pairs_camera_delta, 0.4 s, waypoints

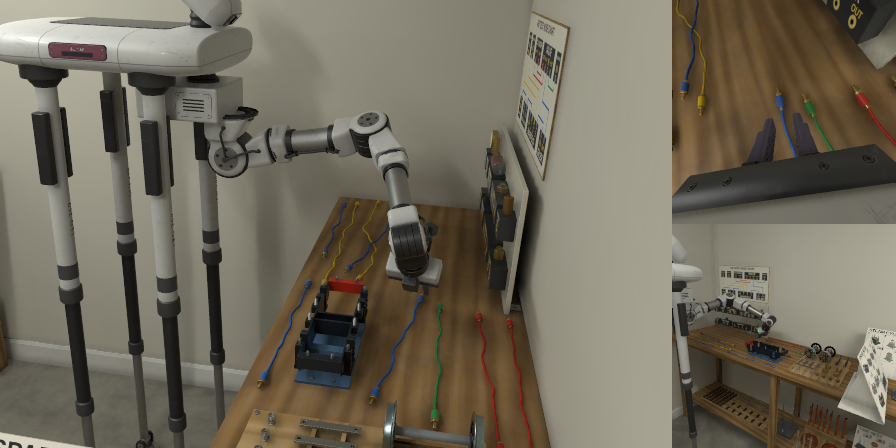R 186 143 1415, 21 49 85, 93 16 -32, 25. Base. Camera 717, 4 -93 -37

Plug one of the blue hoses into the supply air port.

position x=+11 y=+19 z=+61 rotation rx=-0.1 ry=-1.7 rz=-0.6 | base forward=+0 left=+0 turn_left=+0.0
